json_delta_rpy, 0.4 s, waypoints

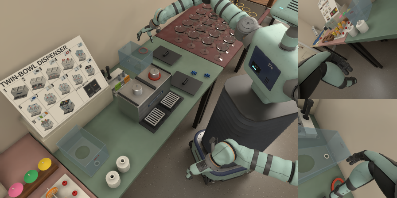R 517 -578 959, 0 1 -100, 87 -49 -1, 80, tips 13 -6 105, 20 86 105, 5 86 105. L 541 319 924, 0 1 -100, -100 -9 0, 15, tips 13 -25 105, 18 -53 105, 4 -53 105. Base. Camera 806 558 1807, -17 -60 -78, -97 26 1

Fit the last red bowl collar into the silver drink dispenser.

{"right": {"position": {"x": -3.9, "y": -85.9, "z": -110.6}, "rotation": {"roll": -0.3, "pitch": 0.1, "yaw": 6.4}, "thumb": {"thumb_x": 0.2, "thumb_y": 0.4, "thumb_z": 0.0}, "index": {"index_x": -0.1, "index_y": -0.1, "index_z": 0.0}, "middle": {"middle_x": 0.0, "middle_y": 0.4, "middle_z": 0.3}}, "left": {"position": {"x": 0.4, "y": -0.2, "z": -0.2}, "index": {"index_x": 0.0, "index_y": 0.3, "index_z": 0.0}, "middle": {"middle_x": 0.0, "middle_y": 0.4, "middle_z": 0.0}}, "base": {"forward": 0.0, "left": -0.3, "turn_left": 0.0}}
